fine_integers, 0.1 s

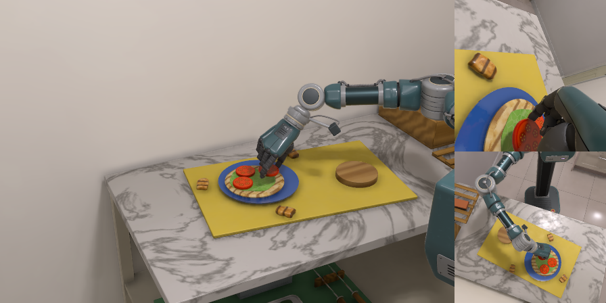R 656 -94 72, 32 2 -95, -7 100 0, 33, tips 15 14 125, 15 80 126, 6 44 73, -10 40 65, -21 39 58. Base. Camera -252 973 920, 62 -61 -49, -71 -70 -1
65551,-9409,7213,-949,28091,163,3336,1467,1373,12457,1454,8022,12572,629,4397,7294,-1010,4021,6479,-2143,3908,5843,0,0,0

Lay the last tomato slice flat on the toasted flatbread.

67230,-9371,5508,-1786,28062,437,2971,1473,1590,12452,1475,7778,12563,630,4398,7305,-1047,4041,6425,-2098,3890,5764,-2,4,-1
